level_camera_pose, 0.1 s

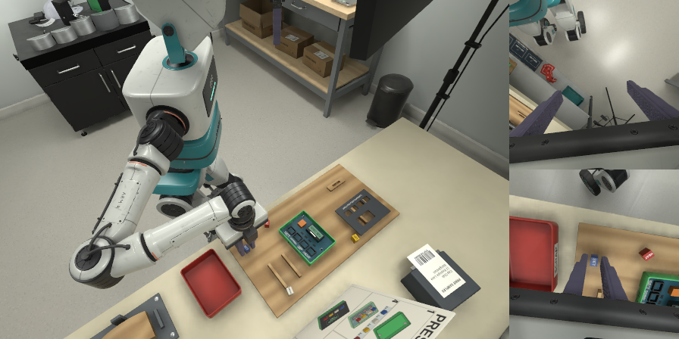R -62 767 317, 0 100 -1, 80 1 60, 26. L 56 467 992, 0 100 0, 5 0 100, 128. Base. Camera 1662, -4 78 62, 100 5 0
R485692329500600499580501560026 L514617498500600500505500600128 B500500500

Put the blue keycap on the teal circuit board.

R485692329500600499580501560007
